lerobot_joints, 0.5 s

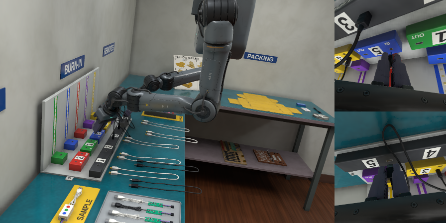R joints -24 29 -19 114 0 -54 34, 366 -249 69, 51 0 -86, 0 100 0, 15. L joints -9 -9 -17 94 0 -59 -22, 453 18 68, 43 -30 -85, 57 82 0, 11. Torso joints 589. Base. Camera 148 1327 605, 1 -95 -30, -99 -5 14
{"right_j1.pos": -24.2, "right_j2.pos": 29.4, "right_j3.pos": -19.0, "right_j4.pos": 113.9, "right_j5.pos": 0.1, "right_j6.pos": -53.9, "right_j7.pos": 34.2, "right_grip.pos": 16, "left_j1.pos": -8.7, "left_j2.pos": -9.2, "left_j3.pos": -16.6, "left_j4.pos": 93.7, "left_j5.pos": -0.3, "left_j6.pos": -58.5, "left_j7.pos": -22.2, "left_grip.pos": 11, "t1.pos": 589.2, "forward.pos": 0.0, "left.pos": 0.0, "turn_left.pos": 0.0}

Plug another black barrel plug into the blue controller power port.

{"right_j1.pos": -23.8, "right_j2.pos": 29.0, "right_j3.pos": -19.7, "right_j4.pos": 111.1, "right_j5.pos": 0.8, "right_j6.pos": -52.0, "right_j7.pos": 33.7, "right_grip.pos": 0, "left_j1.pos": -8.1, "left_j2.pos": -9.1, "left_j3.pos": -16.5, "left_j4.pos": 90.8, "left_j5.pos": -0.2, "left_j6.pos": -56.9, "left_j7.pos": -22.1, "left_grip.pos": 0, "t1.pos": 589.1, "forward.pos": -0.1, "left.pos": -0.1, "turn_left.pos": 0.0}
